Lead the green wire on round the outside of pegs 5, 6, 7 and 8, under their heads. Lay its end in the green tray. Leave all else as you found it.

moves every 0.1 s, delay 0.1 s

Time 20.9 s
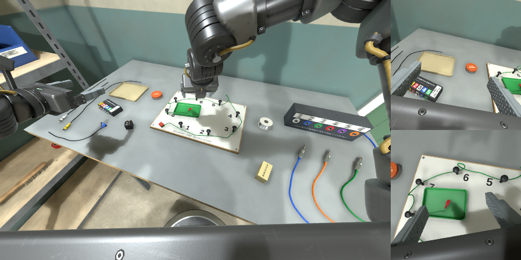C550 R507580356489580559599501517103e572497309 L415562341523529593597505475110e347531239

R519489483507483501500
R516492486505486501500
R510496491503492501500
hold
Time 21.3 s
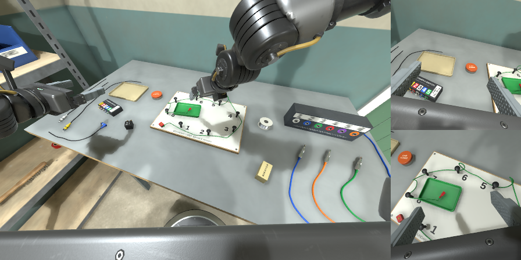C550 R514576350475575562593500537110e585496307 L415562341523529593597505475110e347531239

hold
hold
hold
hold
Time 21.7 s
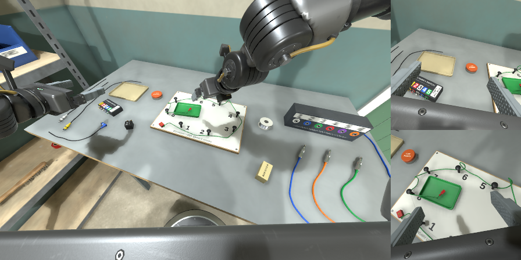C550 R515576349474574562592500539110e588496307 L415562341523529593597505475110e348531239

hold
hold
hold
hold
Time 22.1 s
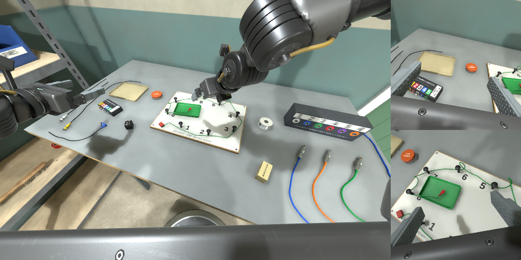C550 R515576349474574562592500539110e588496307 L415562341523529593597505475110e347531239

hold
hold
hold
hold
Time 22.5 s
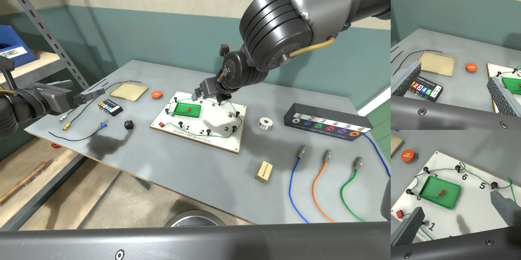C550 R515576349474574562592500539110e588496307 L415562341523529593597505475110e347531239

hold
hold
hold
hold
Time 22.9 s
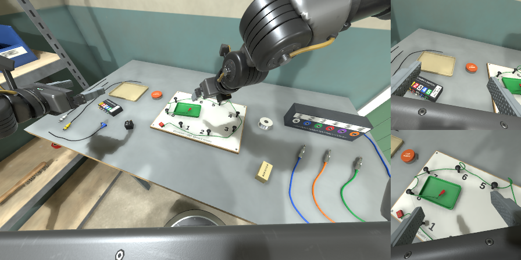C550 R515576349474574562592500539110e588496307 L415562341523529593597505475110e347531239

done
